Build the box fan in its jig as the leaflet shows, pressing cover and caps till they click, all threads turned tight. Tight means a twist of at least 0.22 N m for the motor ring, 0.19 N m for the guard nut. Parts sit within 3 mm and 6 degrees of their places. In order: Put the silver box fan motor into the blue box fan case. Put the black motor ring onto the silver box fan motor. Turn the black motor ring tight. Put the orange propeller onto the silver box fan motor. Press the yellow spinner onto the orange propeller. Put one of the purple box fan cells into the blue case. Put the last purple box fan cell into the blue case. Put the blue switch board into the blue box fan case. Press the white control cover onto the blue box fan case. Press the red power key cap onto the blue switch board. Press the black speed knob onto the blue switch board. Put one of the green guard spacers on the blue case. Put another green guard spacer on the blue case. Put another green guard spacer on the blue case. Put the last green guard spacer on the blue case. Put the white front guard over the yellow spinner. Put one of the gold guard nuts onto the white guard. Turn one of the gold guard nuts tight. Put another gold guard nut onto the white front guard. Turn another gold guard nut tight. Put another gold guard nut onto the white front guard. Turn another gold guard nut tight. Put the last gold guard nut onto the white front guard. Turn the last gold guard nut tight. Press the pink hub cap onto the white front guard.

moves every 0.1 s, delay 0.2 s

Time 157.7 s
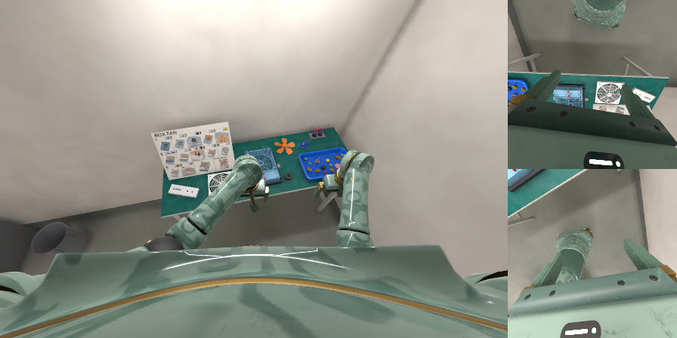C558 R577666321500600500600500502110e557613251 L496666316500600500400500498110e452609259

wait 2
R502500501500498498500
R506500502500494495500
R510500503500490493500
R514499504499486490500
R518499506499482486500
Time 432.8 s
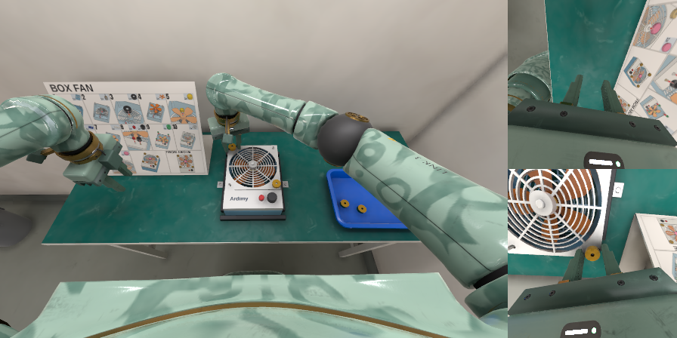C558 R483623346499600500405498470033e541562302 L414609306500600500504500600036e368555250

hold
R501499500500504500500
R501499500500524500500
R501499500500545500500
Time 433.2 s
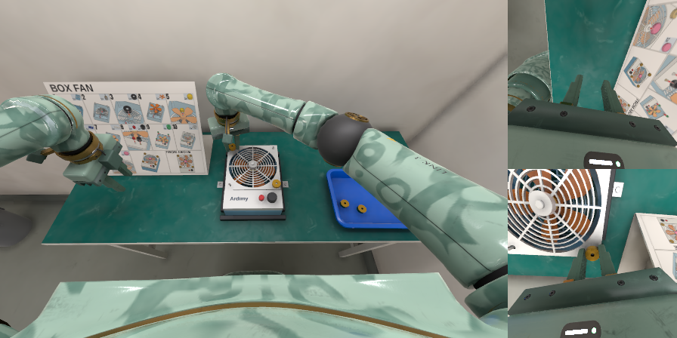C558 R483623346499600500404498473023e541562302 L414609306500600500504500600036e368555250

R501499500500554500500e500495503
R501499500499556500500
R501499500499557500500
R501499500499557500500
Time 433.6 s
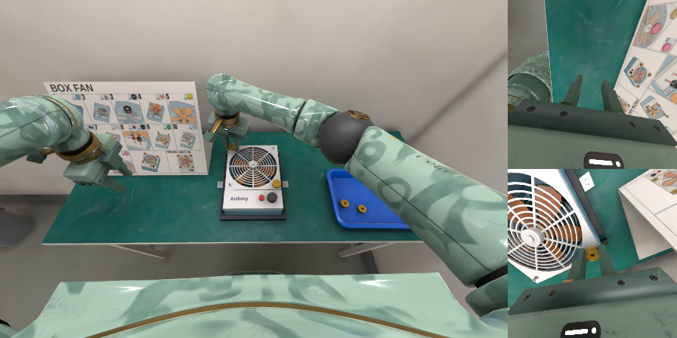C558 R483623346498600500411499545023e542561303 L414609306500600500504500600036e368555250

R501500500500557500500
R501500499499557500500
R501500499499556500500e500494502
R501500499499557500500
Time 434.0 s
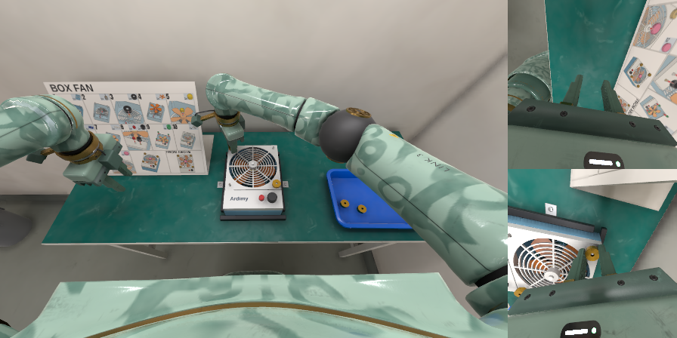C558 R483623346499600500477499597023e542560303 L414609306500600500504500600036e368555250

R501500499499557500500
R501500499499557500500
R501500499499557500500
R501500499499557500500
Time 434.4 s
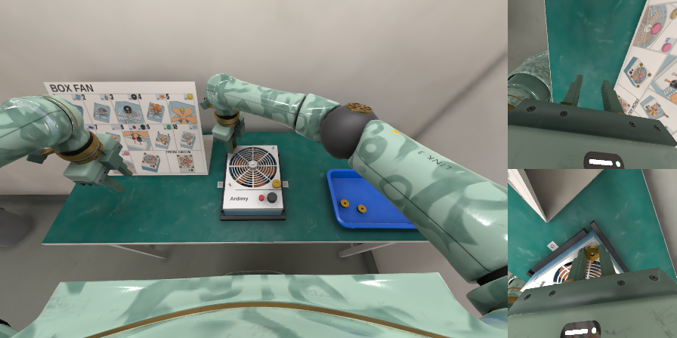C558 R483623346499600500558500581022e542559304 L414610306500600500504500600036e368555250

R501500499499557501500
R501500499499557501500e501494503
R501500499499557501500
R501500499499557501500
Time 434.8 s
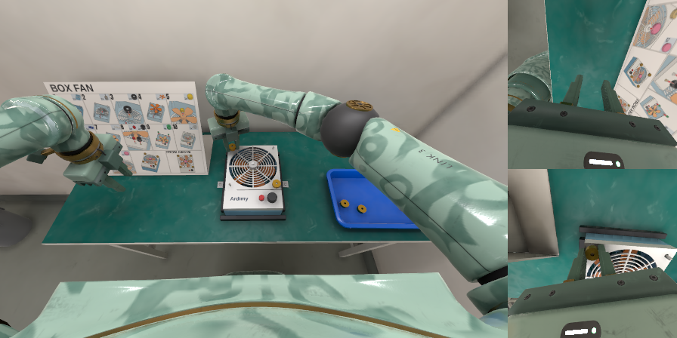C558 R483623346499600500600501509022e542557304 L414610306500600500504500600036e368555250

R501500499499557501500
R501500499500557500500
R501500499500557500500
R501500499500553500500
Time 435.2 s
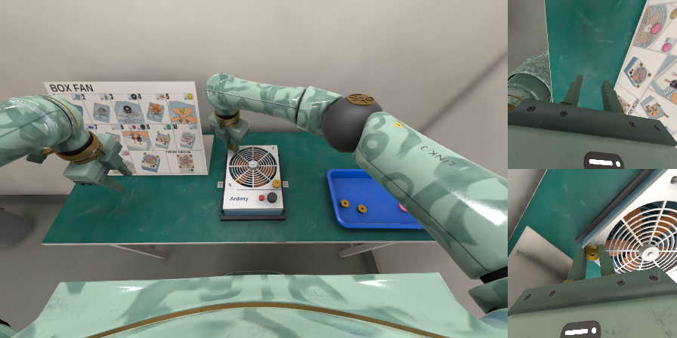C558 R483623346499600500572501431022e542555305 L414609306500600500504500600036e368554250

R501500499500533500500e500494501
R501500499500512500500
hold
hold
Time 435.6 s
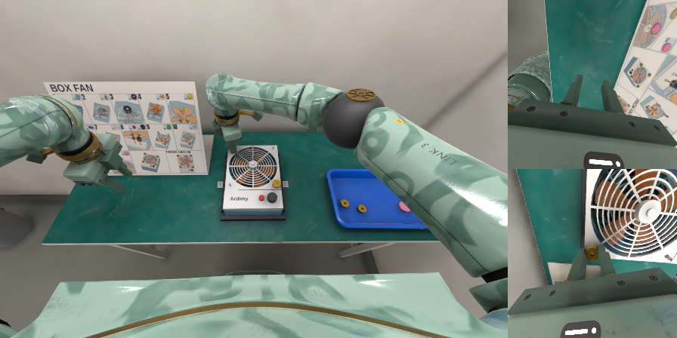C558 R483623346499600500529501404022e542553305 L414610306500600500504500600036e368555250

R501500499500499500510
hold
hold
hold
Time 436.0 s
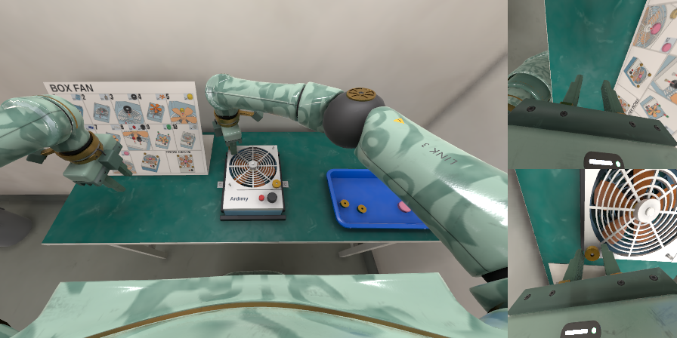C558 R483623346499600500529501404032e542553305 L414610306500600500504500600036e368555250

R500499500500496500500
R500499500500478500500
R500499499500459500500
R500500499500450500500
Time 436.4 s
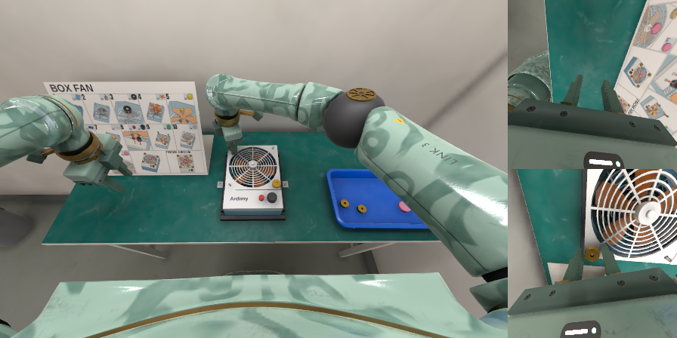C558 R483623346499600500543501410032e542554305 L414610306500600500504500600036e368555250

R500500500500448500500
R500500500501448500500
R500500499501448500500
R500499500500448500500
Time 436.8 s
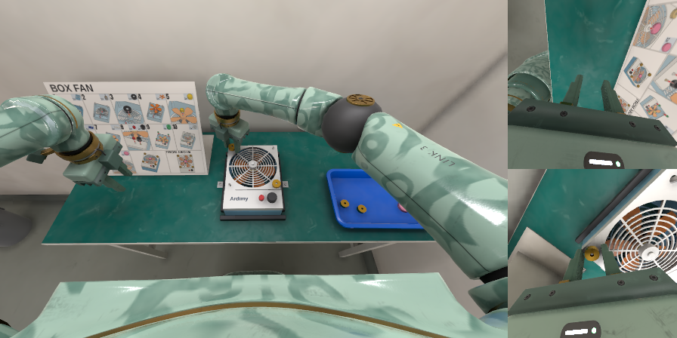C558 R483623346499600500593501464032e542556305 L414610306500600500504500600036e368555250

R500499500500448500500
R500500499501448499500e500501500
R500500499501448500500
R500499500501448500500
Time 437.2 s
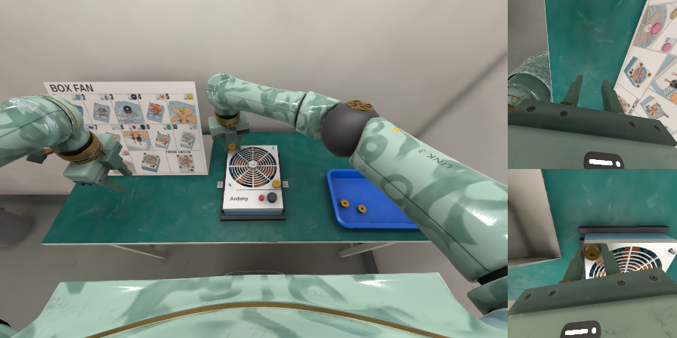C558 R483623346499600500591501541032e542558304 L414609306500600500504500600036e368555250

R501499500501451500500
R500499499500470499500
R500500499500489500500
hold
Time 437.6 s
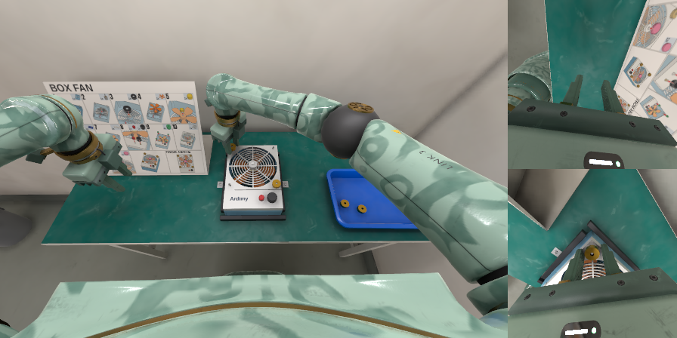C558 R483623346499600500548500588032e542559304 L414609306500600500504500600036e368554250

hold
R500499500500501500468
hold
hold
